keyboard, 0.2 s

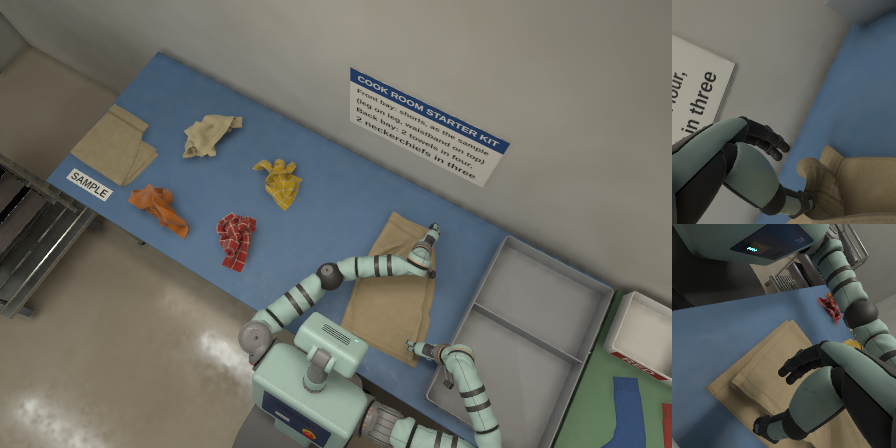R 237 1619 149, 4 100 9, -92 0 39, 51, tips 13 8 104, 18 71 105, 3 71 105. L 288 1637 548, -5 90 42, -62 31 -72, 51, tips 13 -8 104, 18 -71 105, 3 -71 105. Base. Camera 1707, -2 94 34, 100 2 0

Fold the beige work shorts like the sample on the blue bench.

R> r20 w10 k1 e2 j1 L> a5 r12 s2 k2 e1 l1
